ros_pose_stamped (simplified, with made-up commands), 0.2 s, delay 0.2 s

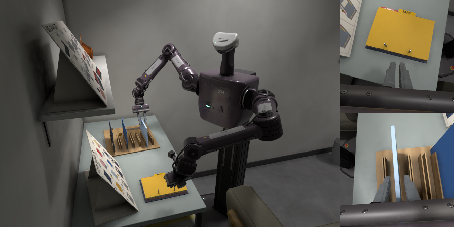R 266 -493 145, 21 46 -86, 91 -41 0, 28. L 532 81 121, -15 -50 -85, -96 29 0, 7. Base. Camera 1115 687 834, -63 -67 -40, -73 68 0
right_pose: {position: {x: 0.2659, y: -0.4927, z: 0.1448}, orientation: {x: -0.812, y: -0.522, z: -0.220, w: 0.143}}
right_gripper: {position: 0.0276}
left_pose: {position: {x: 0.5316, y: 0.0809, z: 0.1205}, orientation: {x: 0.572, y: -0.773, z: 0.163, w: 0.220}}
left_gripper: {position: 0.0073}
base: {forward: 0.0000, left: 0.0000, turn_left: 0.000}

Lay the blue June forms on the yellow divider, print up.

right_pose: {position: {x: 0.2657, y: -0.4917, z: 0.1468}, orientation: {x: -0.812, y: -0.522, z: -0.220, w: 0.142}}
right_gripper: {position: 0.0000}
left_pose: {position: {x: 0.5315, y: 0.0811, z: 0.1206}, orientation: {x: 0.572, y: -0.773, z: 0.163, w: 0.220}}
left_gripper: {position: 0.0086}
base: {forward: -0.0002, left: -0.0001, turn_left: 0.000}
